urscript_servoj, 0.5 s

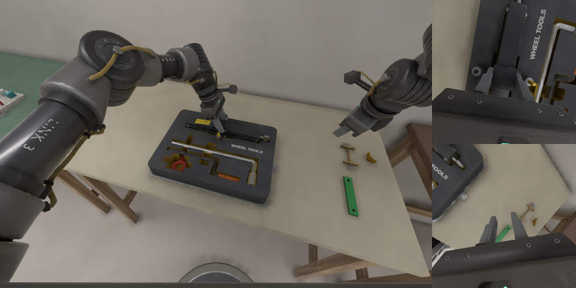R joints 126 53 -120 127 -73 -5 -60, 500 -361 216, 37 -6 -93, 61 -74 29, 31. L joints 98 -7 -130 49 -40 46 -122, 642 -26 88, -11 -36 -93, -96 29 0, 44. Torso joints 765. Base. Head 0 50. Camera 130 0 596, 63 0 -77, 0 -100 0
servoj([2.2025, 0.9190, -2.0977, 2.2219, -1.2781, -0.0914, -1.0509]) # right
rq_move(184) # right
servoj([1.7030, -0.1138, -2.2691, 0.8520, -0.6934, 0.8017, -2.1256]) # left
rq_move(153) # left
set_torso([0.765])
set_base([0.000, 0.000, 0.0000])
set_head([0.0008, 0.8808])

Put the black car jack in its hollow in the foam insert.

servoj([2.2029, 0.9204, -2.0979, 2.2254, -1.2784, -0.0930, -1.0488]) # right
servoj([1.6805, -0.1069, -2.2668, 0.8582, -0.6764, 0.7740, -2.1284]) # left
rq_move(176) # left
set_base([0.000, 0.000, 0.0001])
